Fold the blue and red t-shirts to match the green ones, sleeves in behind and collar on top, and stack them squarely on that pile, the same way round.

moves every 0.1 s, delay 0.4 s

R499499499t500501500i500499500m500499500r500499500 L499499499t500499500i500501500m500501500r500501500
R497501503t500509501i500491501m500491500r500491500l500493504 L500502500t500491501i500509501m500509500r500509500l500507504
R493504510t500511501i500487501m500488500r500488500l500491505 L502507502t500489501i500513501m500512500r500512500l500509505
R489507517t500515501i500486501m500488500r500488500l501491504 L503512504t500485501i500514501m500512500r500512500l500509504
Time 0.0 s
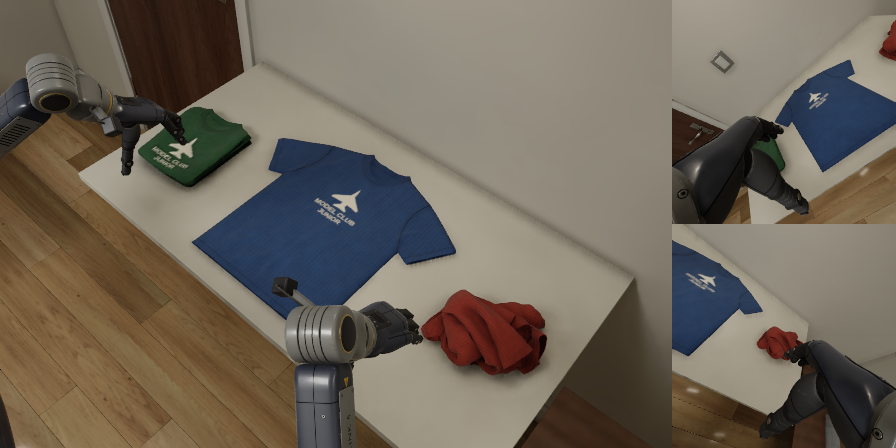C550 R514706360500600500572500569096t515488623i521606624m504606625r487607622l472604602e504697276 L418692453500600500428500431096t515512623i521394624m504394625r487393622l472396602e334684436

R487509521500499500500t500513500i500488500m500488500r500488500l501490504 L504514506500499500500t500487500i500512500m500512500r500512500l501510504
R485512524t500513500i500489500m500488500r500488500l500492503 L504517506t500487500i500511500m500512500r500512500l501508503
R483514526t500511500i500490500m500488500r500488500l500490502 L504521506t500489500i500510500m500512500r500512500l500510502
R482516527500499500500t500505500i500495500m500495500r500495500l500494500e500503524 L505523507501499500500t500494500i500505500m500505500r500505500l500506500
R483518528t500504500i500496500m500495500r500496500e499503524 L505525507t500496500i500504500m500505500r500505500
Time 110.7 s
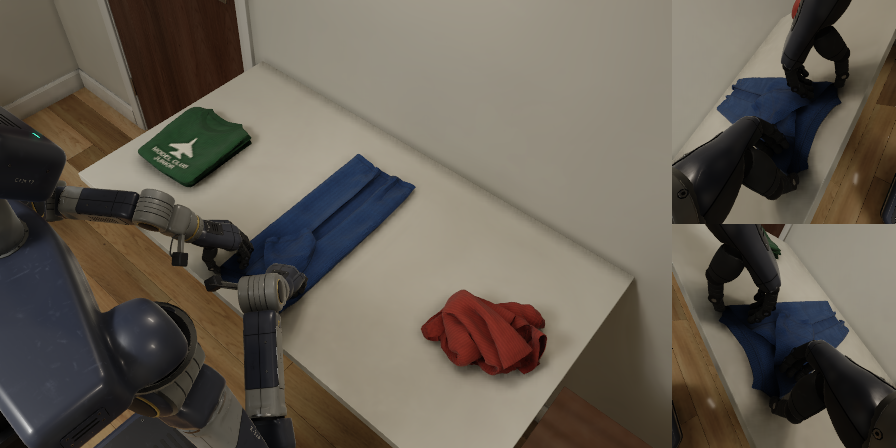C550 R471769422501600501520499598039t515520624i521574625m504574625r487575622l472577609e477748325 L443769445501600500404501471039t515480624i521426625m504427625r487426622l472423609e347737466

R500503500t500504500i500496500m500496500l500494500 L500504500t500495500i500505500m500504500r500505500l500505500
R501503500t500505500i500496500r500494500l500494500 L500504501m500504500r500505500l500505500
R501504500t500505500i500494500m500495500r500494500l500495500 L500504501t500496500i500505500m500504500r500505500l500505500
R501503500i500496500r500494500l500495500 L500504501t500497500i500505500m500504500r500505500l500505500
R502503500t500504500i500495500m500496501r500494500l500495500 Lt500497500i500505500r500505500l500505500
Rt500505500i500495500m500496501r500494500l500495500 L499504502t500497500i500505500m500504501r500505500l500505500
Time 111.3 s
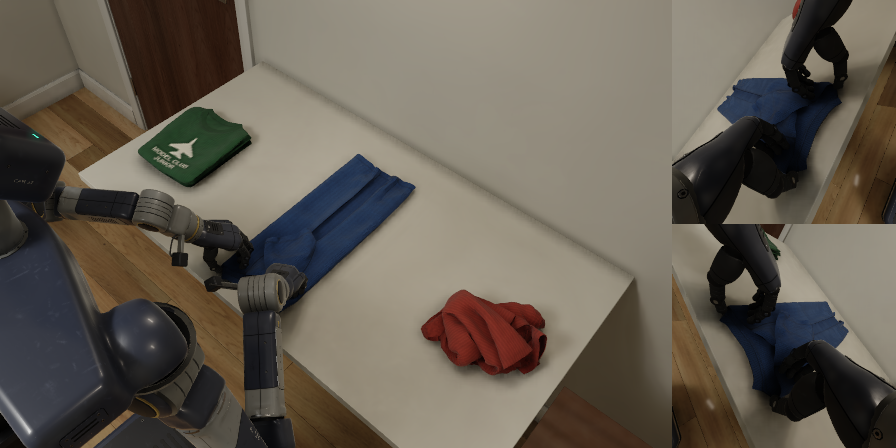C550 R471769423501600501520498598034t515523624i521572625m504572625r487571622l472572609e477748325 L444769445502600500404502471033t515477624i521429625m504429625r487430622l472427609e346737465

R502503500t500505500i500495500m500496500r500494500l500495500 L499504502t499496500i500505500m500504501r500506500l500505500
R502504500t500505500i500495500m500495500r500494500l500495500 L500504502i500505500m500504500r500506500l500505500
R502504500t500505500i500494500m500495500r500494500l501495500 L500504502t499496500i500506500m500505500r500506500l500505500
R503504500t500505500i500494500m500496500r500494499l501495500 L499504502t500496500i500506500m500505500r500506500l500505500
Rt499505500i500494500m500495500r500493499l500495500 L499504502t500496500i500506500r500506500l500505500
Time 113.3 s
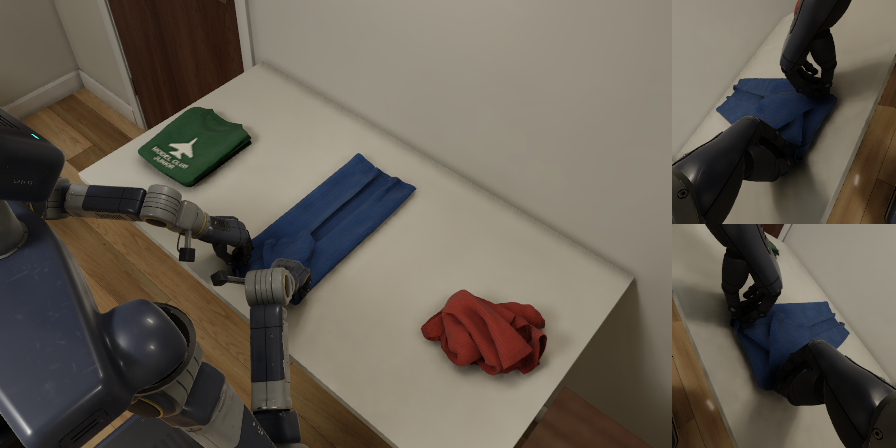C550 R474769425500600501519499598000t516543624i521558625m504556625r488552622l472554609e479748328 L446769448501600500404501472000t517456624i521442624m503446625r487449622l473447609e349737467

R502500500 L499500501e502497504
R502495500 L499496502
R502491501 L500492502
R502488501 L501488502
R501487501 L502486502
R502486502 L502486502
R503485504 L503486503
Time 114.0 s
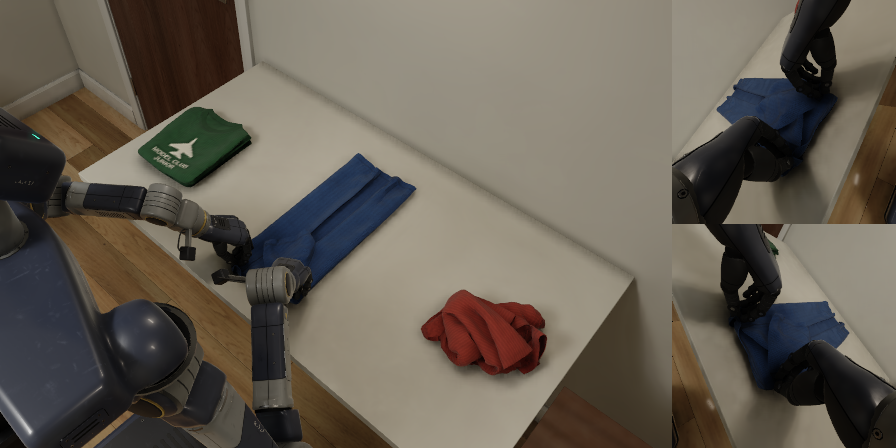C550 R474768426500600501520499598000t517544624i521558625m505556625r488552622l472554609e480748329 L447768448500600500404500471000t516456624i520442625m504446625r487449622l473447609e350736468

R504485505e515490510 L504485504
R506485506 L506484506
R507484507 L507484508
R508484509 L508484509
R510485511 L509485511
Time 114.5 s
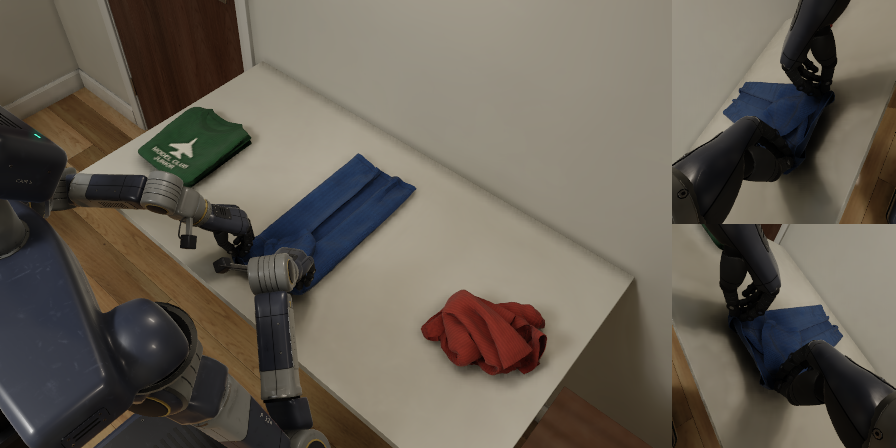C550 R476761427500600500520500598000t517544624i521558625m505556625r488552622l472554609e485745333 L448761450500600500404500471000t516456624i520442625m504447625r487449622l473447609e353734471

R510486512 L511487512
R511488512 L511488512
R511490512 L511490512e509488508
R511491512 L511491513
R512492513 L512492514
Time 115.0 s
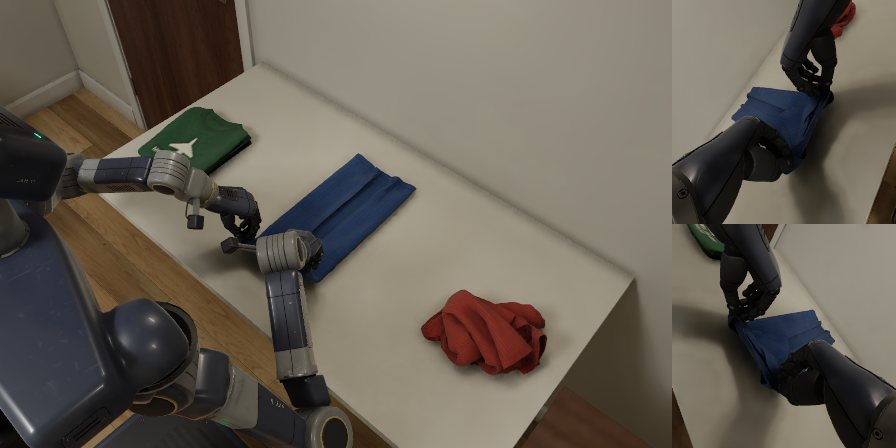C550 R480753432500600500520500598000t517544624i521558625m505556625r488552622l472554609e493739340 L452752455500600500404500471000t516456624i520442625m504447625r487449622l473447609e359729476

R512493514 L512492514
R513493514 L512493514
R513493514 L513494514
R513494514e508488511 L513495514
R513496514 L513495515
